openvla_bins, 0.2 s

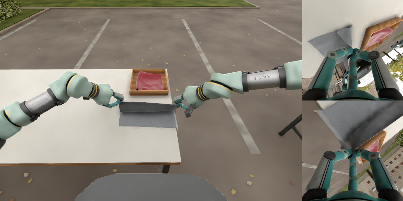R 130 9 668, -41 24 88, -44 -90 4, 0, tips 0 -10 145, 6 5 144, -6 4 144. L -154 -4 685, 46 21 86, -48 -76 44, 0, tips 0 8 145, 8 -3 145, -7 -2 145. Base. Head 0 45. Camera 1398, 0 -70 -71

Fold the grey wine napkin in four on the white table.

128 138 128 132 126 125 0 128 128 128 128 128 128 128 128 128 128 138 127 134 129 133 0 128 128 128 128 128 128 128 128 128 128 128 128 128 128
